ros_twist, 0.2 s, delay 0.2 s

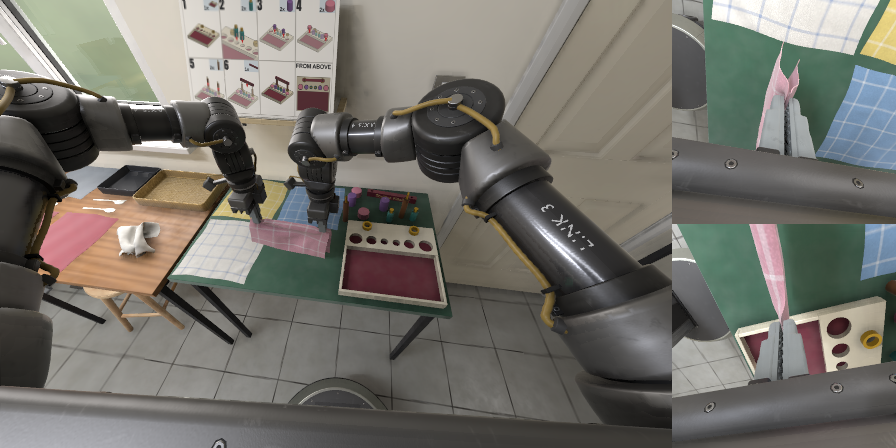R 545 62 957, 0 0 -100, 99 -11 0, 2. L 569 261 958, 0 0 -100, 100 -10 0, 3. Base. Head 3 49. Camera 128 4 1446, 66 3 -75, 5 -100 0

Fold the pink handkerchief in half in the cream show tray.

right_twist: {linear: {x: 0.000, y: 0.000, z: 0.000}, angular: {x: 0.00, y: 0.00, z: 0.00}}
right_gripper: {position: 0.000}
left_twist: {linear: {x: 0.000, y: 0.000, z: 0.000}, angular: {x: 0.00, y: 0.00, z: 0.00}}
left_gripper: {position: 0.005}
cmd_vel: {linear: {x: 0.000, y: 0.000}, angular: {z: 0.00}}
head: {pan: 0.00, tilt: 0.00}
